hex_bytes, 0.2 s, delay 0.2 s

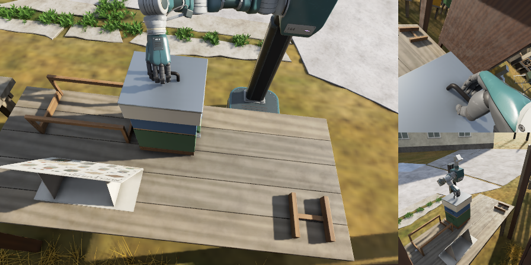R -84 636 594, 1 100 1, 12 1 -99, 35, tips 15 21 124, 21 72 125, 4 72 125, -13 73 121, -28 75 109. Base. Camera 1052, 4 87 49, 100 -5 0

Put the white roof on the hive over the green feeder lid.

8C37895F6800800800A1B800800800800800800800800800800800800800800800800800800
